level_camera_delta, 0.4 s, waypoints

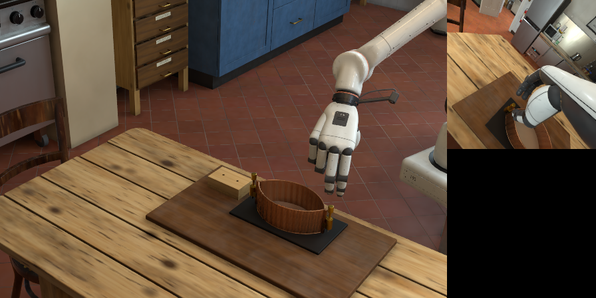R 311 877 1352, -3 100 -7, -34 -7 -94, 39, tips 21 36 177, 34 97 178, 9 97 178, -14 57 94, -30 56 84. Base. Camera 1055, 1 50 86, 100 -3 0

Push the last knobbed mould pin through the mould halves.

R536464547499500500501t500500500i500500500m500500500r500500500l500499501 B500500500
